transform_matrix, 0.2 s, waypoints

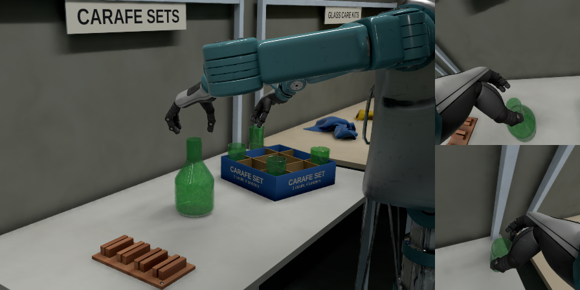R 694 -332 126, 32 32 -89, 71 -70 0, 74, tips 16 2 124, 21 91 126, 4 91 126. L 538 212 226, 20 -35 -91, -87 -50 0, 66, tips 15 -6 124, 21 -86 126, 4 -87 125. Base. Camera -238 1151 506, 58 -77 -26, -80 -60 1
right matrix: 0.626 0.711 0.320 0.694 0.634 -0.703 0.322 -0.332 0.454 0.001 -0.891 0.126; gripper: 0.074; thumb: 0.016 0.002 0.124; index: 0.021 0.091 0.126; middle: 0.004 0.091 0.126
left matrix: 0.457 -0.866 0.201 0.538 -0.791 -0.499 -0.354 0.212 0.407 0.003 -0.913 0.226; gripper: 0.066; thumb: 0.015 -0.006 0.124; index: 0.021 -0.086 0.126; middle: 0.004 -0.087 0.125
base: 0.000 0.000 0.000

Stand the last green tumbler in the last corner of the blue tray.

right matrix: 0.632 0.706 0.320 0.694 0.626 -0.708 0.326 -0.332 0.456 -0.005 -0.890 0.106; thumb: 0.016 0.003 0.124; index: 0.022 0.091 0.126
left matrix: 0.454 -0.867 0.203 0.538 -0.785 -0.498 -0.368 0.213 0.420 0.008 -0.907 0.226; gripper: 0.059; thumb: 0.015 -0.011 0.124; index: 0.021 -0.082 0.126; middle: 0.004 -0.082 0.125
base: 0.000 0.001 0.000
